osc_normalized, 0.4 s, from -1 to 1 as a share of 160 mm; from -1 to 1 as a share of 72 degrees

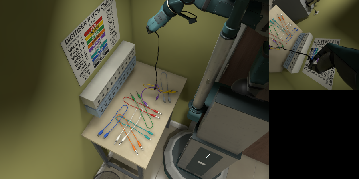R 10 472 1436, 49 39 -78, -81 53 -24, 1, tips 15 35 124, 16 57 125, 7 45 62. Base. Camera -654 192 2004, 49 29 -82, 46 -89 -4

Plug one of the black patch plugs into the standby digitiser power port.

[0.014, 0.055, 0.002, 0.030, 0.008, -0.007, 1.00, 0.000, 0.000, 0.000, 0.000, 0.000, 0.000, 0.000, 0.000, 0.000, 0.000, 0.000, 0.000]
